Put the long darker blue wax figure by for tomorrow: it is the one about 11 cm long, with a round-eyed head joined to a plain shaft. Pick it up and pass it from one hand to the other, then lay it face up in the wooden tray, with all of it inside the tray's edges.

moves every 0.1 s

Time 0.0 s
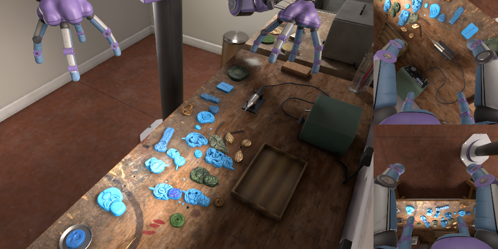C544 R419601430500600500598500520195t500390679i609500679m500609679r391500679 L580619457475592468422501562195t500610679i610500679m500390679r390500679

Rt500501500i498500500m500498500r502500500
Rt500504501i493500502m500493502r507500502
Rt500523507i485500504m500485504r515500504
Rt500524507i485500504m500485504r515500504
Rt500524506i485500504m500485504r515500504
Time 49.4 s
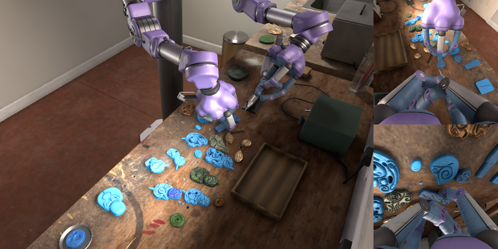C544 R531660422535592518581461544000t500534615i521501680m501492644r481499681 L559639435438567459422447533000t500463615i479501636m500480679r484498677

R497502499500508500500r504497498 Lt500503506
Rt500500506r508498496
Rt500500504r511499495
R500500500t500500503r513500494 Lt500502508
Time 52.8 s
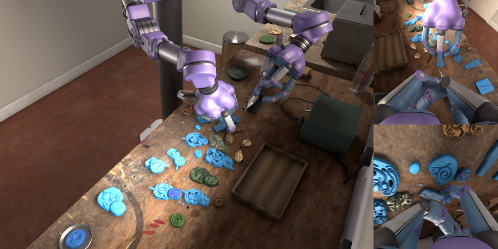C544 R531660421536592516583461539000t500533615i530500679m501492644r471500679 L559639435438567459422447533000t500463615i479501635m500470679r471500679

Rt500501506
Lt500503507
R499493499 Lt500503506
R497484497500500499500
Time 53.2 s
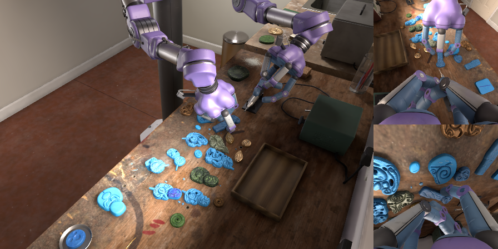C544 R531658421536592516583461539000t500534616i530500679m501492644r471500679 L559639435438567459422447533000t500463614i479501636m500470679r471500679

R491479493502498497500t500500504 L495501497t500503507
R485482489505495495500t500500503 L488503493t500502508
R480487486506493493500 L479506488501500500500
R478492486507492490500t500500504 L473508485
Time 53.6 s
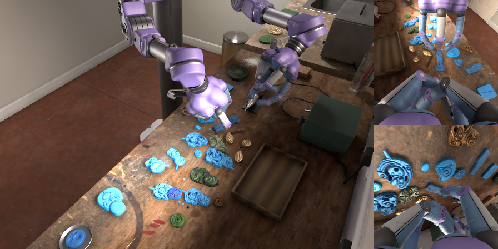C544 R524651417541588525577452542000t500533615i530500679m501492644r471500679 L553640431438567460422447533000t500463616i479501635m500470679r471500679

R479495487507494489500 L468512484501499499500
R481496488506496489500t500501506 L463516483501500499500
R484496491504497490500 L464518485501500499500
R486496492503498491500 L469519488500500498500t500503506
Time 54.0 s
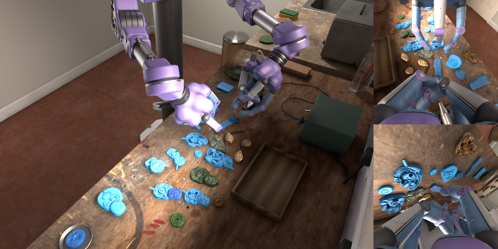C544 R517649413552578534565438543000t500534616i530500679m501492644r471500679 L539647425438568461421447532000t500463615i479501636m500470679r471500679

R491498495503499494500 L476520492
Rt500500504 L483520495500500498500t500503507
Rt500500503 L491518498
L497514499
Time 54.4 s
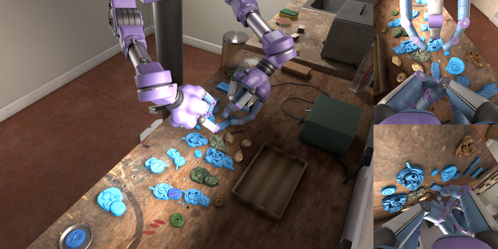C544 R516648412555575536563434542000t500534616i530500679m501492644r471500679 L532655423440570461420449532000t500463615i479501636m500470679r471500679

R500500500t500500504 L500511500500499500500
L501508500
Rt500501506 L500505500
Lt500503507
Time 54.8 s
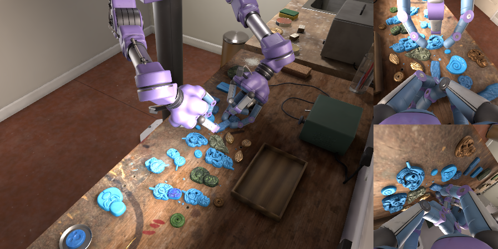C544 R516648412555575536563434542000t500534615i530500679m501492644r471500679 L532658423440569460420449532000t500463614i479501636m500471679r471500679

Lt500503506r499500500
Lm501499500
Rt500500504 Lt500503507
Rt500500503 Lt500502508m500506500r506500500
hold
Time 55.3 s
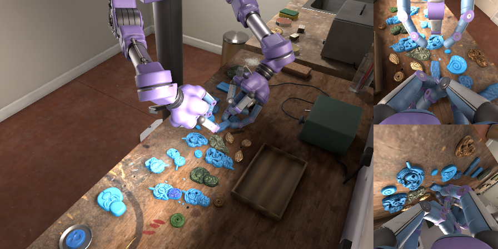C544 R516648412555575536563434542000t500534616i530500679m501492644r471500679 L532658423440570460420449532000t500463615i479501636m501472679r472500679

Rt500500504 Lr506500500
Lm499506500r506499500
Rt500501506 Lm498506500r506497500
Lm497506500r506496500
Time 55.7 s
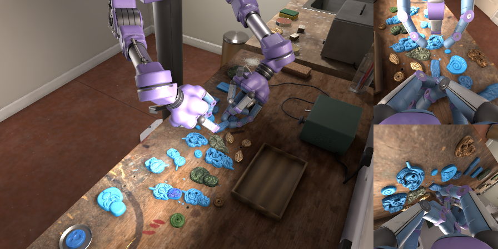C544 R516648412555575536563434542000t500534615i530500679m501492644r471500679 L532658423440569460420449532000t500463614i479501636m502475681r475502681

Lt500503506m495506500r506494500
Lm493506499r506493499
Rt500500504 Lt500503507m492506500r506492500
Rt500500503
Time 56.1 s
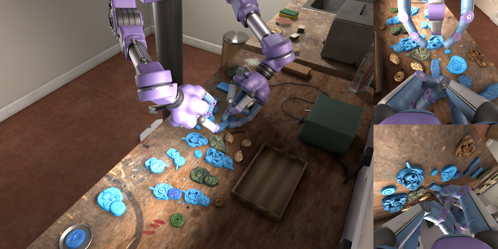C544 R516648412555575536563434542000t500534616i530500679m501492644r471500679 L533657423440569460420449532000t500463614i479501636m501476683r475501683

hold
Rt500500504
hold
Rt500501506 Lm497498499r498497499
Lm499514494r514499494
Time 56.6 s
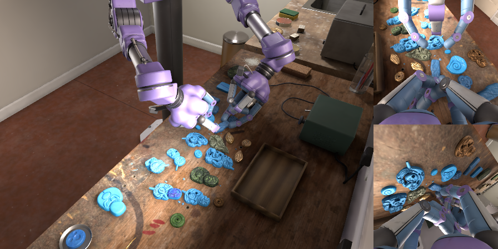C544 R516648412555575536563434542000t500534615i530500679m501492644r471500679 L533657423440570460420449532000t500464614i479501636m501475684r475501684

Lt500502506
Lm499514495
Rt500500504 Lm496510496r509496496
Rt500500503 Lt500502507m495510496r509494496
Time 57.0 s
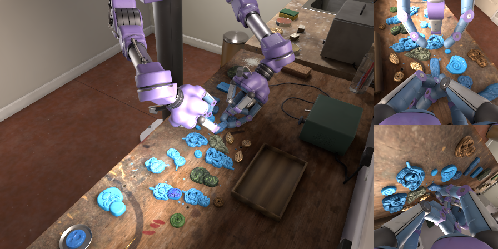C544 R516648412555575536563434542000t500534616i530500679m501492644r471500679 L532658423440570460420449532000t500464614i479501636m504478682r480505682

Lr509495496
Rt500500504
hold
Rt500501506
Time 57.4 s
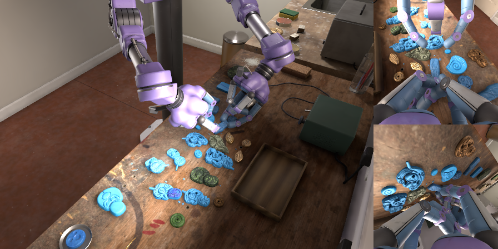C544 R516648412555575536563434542000t500533615i530500679m501492644r471500679 L532658423440570460420449532000t500464615i479501636m504478682r480505682

hold
hold
L500499500
Rt500500504 L500496500
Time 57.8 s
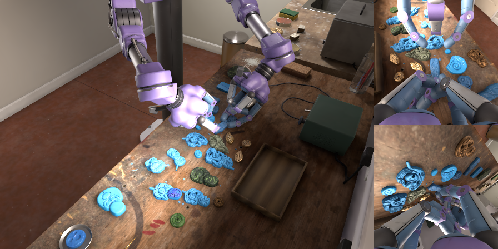C544 R516648412555575536563434542000t500534616i530500679m501492644r471500679 L532657423440569460420449532000t500464615i479501636m504478682r480505682

Rt500500503 L500493500500501500500
L500491500
Rt500500504 L501486500500502500500
L502483501
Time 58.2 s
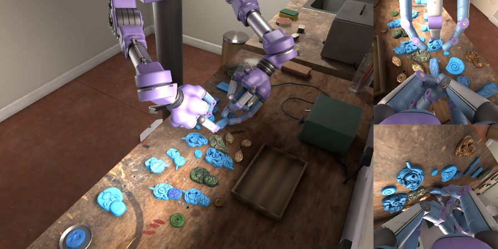C544 R516648412555575536563434542000t500533615i530500679m501492644r471500679 L533653423439570461421449533000t500464615i479501636m503478683r482505681

Rt500501506 L503481501500502500500
L502483501500502500500
L502486501
L502490501500501500500
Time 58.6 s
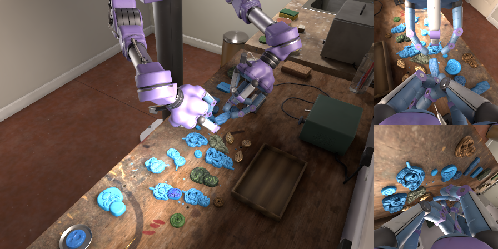C544 R516648412555575536563434542000t500534616i530500679m501492644r471500679 L534646424439570463421449535000t500464615i479501637m503477683r482505681

Rt500500504 L501495501
Rt500500503
hold
Rt500500504
hold
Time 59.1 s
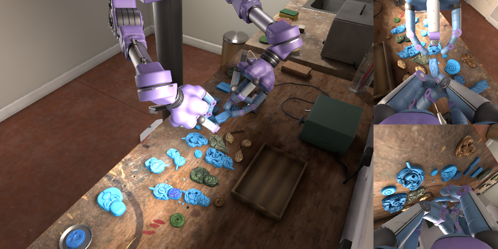C544 R516648412555575536563434542000t500533615i530500679m501492644r471500679 L534645424439570463421449535000t500464615i479501636m503477683r482505681

Rt500501506 L500500500499501500500
R500500501500502500500 L501500500498503499500
R500501503500504500500 L501500501496506498500
R500501505499506500500 L501499501493509496500
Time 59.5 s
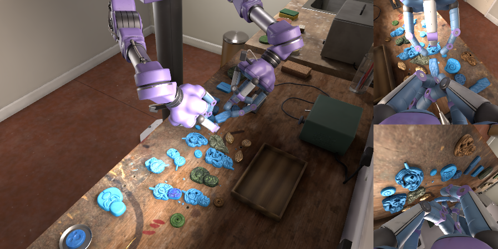C544 R516649413556576534565435539000t500534616i530500679m501492644r471500679 L534645424438569464423453542000t500464615i479501637m503477683r483505681

R500502506500508500500t500500504 L502500502491511495500
R501502507500509499500t500500503 L502500502490513494500
R501502507500509499500 L502501502490514494500
R501501507500509499500t500500504 L502500502489514494500
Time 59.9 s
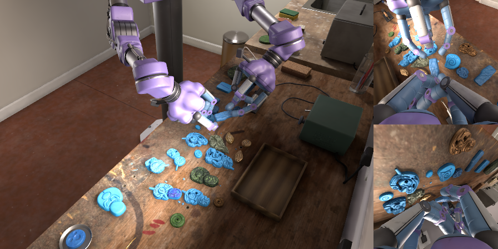C544 R516649415560576526569435531000t500534615i530500679m501492644r471500679 L535645425437569465429467562000t500464615i479501636m503477683r483505681

R500501507500509500500 L502500502490513494500
R501501507501508500500t500501506 L501500502491512494500
R501501506501506500500 L501499501492510495500
R501501504500505499500 L501500501494507497500
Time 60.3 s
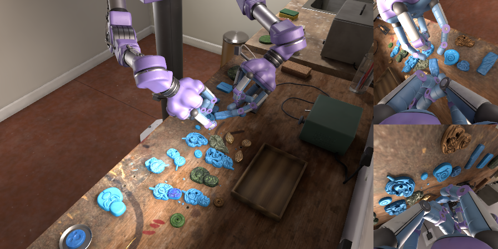C544 R517650418562576520572435523000t500534616i530500679m501492644r471500679 L535645426437570467438481576000t500464615i479501637m503477683r483505681

L501500501497504498500
R500500501500501500500t500500504 L500500501499502499500
Rt500500503
hold
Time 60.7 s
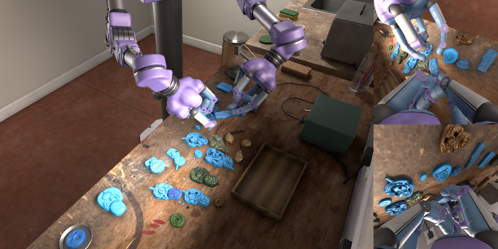C544 R517650418563575518572434522000t500534615i530500679m501492644r471500679 L535645426437570467440483578000t500464615i479501636m503477683r483505681

Rt500500504
R501500500 L500500499
R506500502501500500500t500501506
R511501503502501501500
R515502504502501501500
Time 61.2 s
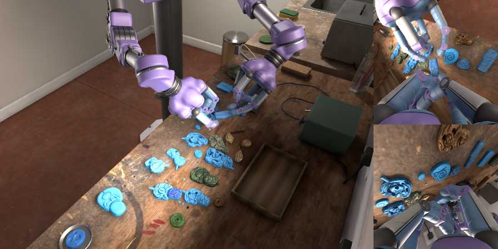C544 R519650419563575519573434521000t500534615i530500679m501492644r471500679 L535645426437570467440483578000t500464615i480501637m503477683r483505681

R517502504502501501500
R516501504t500500504
R514501504t500500503
R509501503
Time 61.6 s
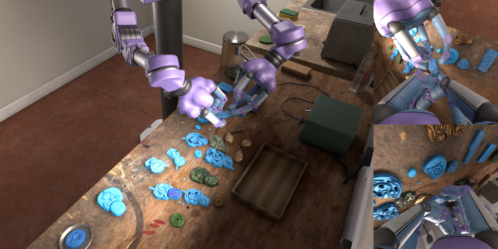C544 R525650420562576520573435519000t500534616i530500679m501492644r471500679 L535646426437570467440483578000t500464615i479501636m503477683r483505681

R507501502t500500504
hold
Rt500501506
hold
hold
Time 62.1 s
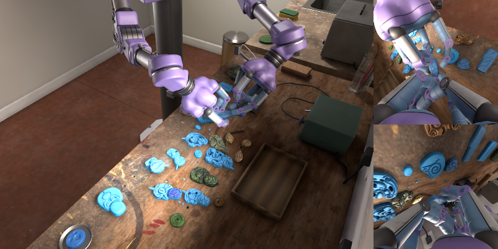C544 R527651421562576520573435519000t500534615i530500679m501492644r471500679 L535645426437570467440483578000t500464615i480501637m503477683r483505681

R500499500
R500499499t500500504
Rt500500503
hold
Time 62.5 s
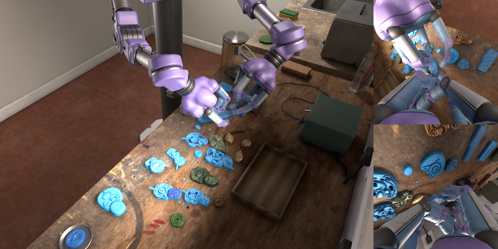C544 R527650421562576520573435519000t500534616i530500679m501492644r471500679 L535645426437570467440483578000t500464615i479501636m503477683r483505681

Rt500500504
hold
Rt500501506
Ri494500500r506500500
Ri491500498r508500499
Ri490500497r509500498
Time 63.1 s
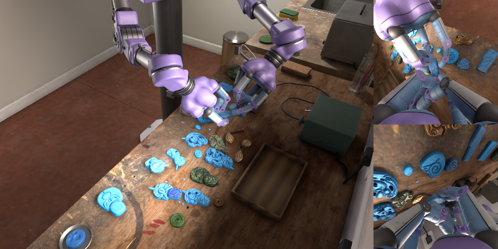C544 R527650421562576520573435519000t500534616i524500679m501492644r476500679 L535645426437570467440483578000t500464615i479501637m502477683r483505681

Rt500500504i489500496r510500497
Rt500500503i489500495r511500496
Ri489500495
Rt500500504r511500495
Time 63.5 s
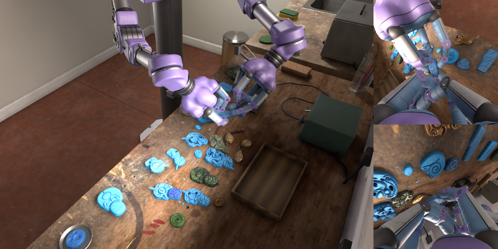C544 R527650421562576520573435519000t500533615i523500679m501492644r477500679 L535645426437570467440483578000t500464615i479501636m502477683r483505681

hold
Rt500501506
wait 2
Lt500502505i495499490m500494500r494500500
Lt500502506r494499500
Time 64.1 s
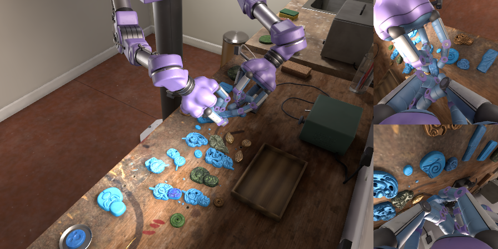C544 R527650421562576520573435519000t500534616i523501679m501492644r477500679 L535645426437570467440483578000t500464615i479501637m502476683r483505680

Lt500502507m500494500
Lm499494500r494498500
Lm499494500r494497500
Lm498494500r494497500
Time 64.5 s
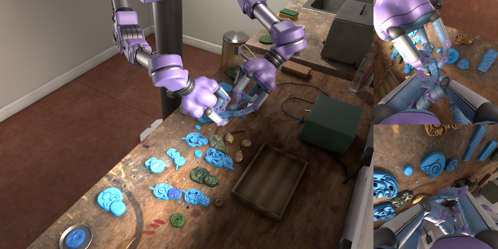C544 R527650421562576520573435519000t500534616i523500678m501492644r477500679 L535645426437570467440483578000t500463616i479501636m501469683r476503680

Lm499494500r494497500
Lt500503506m499494499r494498499
Lt500503506m500494500r494499500
Lm500496499r494500499
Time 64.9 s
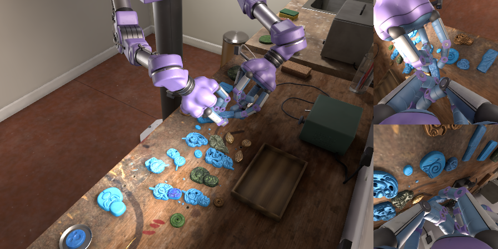C544 R527650421562576520573435519000t500534616i523500678m501492644r477500679 L535645426437570467440483578000t500463614i479501636m500462682r469500680

Lm500499499r494500500
Lt500502507m500501498
Lm500502498r497500500
L501496501t500502507
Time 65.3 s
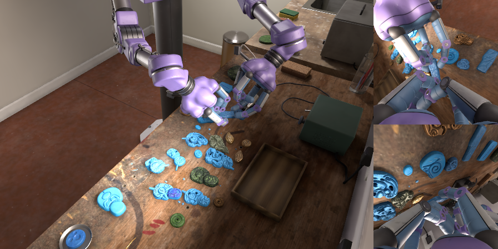C544 R527650421562576520573435519000t500534616i522500678m501492644r478500679 L535645426437570467440483578000t500463615i479501636m500462680r464501679

Rt500500504 L503488503m500501499
R499499496t500500505m499493493 L508480506501498500500m500500499
R496498490t500500506 L515476509503496500500t500503506
R496498490 L513484508
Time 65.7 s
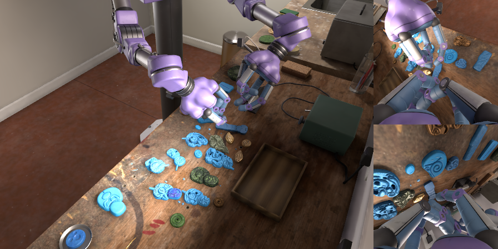C544 R527650419562576520573435519000t500534616i513500674m500492644r487500674 L539638428438571466438482576000t500463615i479501636m500463679r463501679

L505493504501499500500
Rt500500504
Rt500500503 Lt500502508
hold
